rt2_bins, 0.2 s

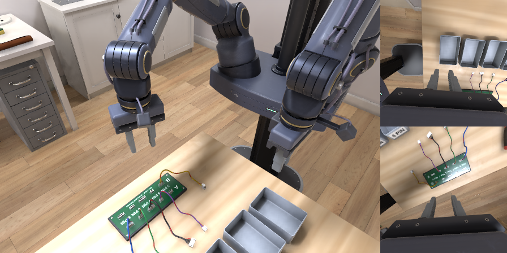R 621 -89 175, -1 0 -100, 90 -44 0, 38. L 466 199 176, 1 -1 -100, 100 -9 1, 23. Camera 906 283 634, -59 -46 -66, -62 78 0

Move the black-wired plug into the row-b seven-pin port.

0 146 150 107 129 129 162 185 124 135 129 128 128 128 202
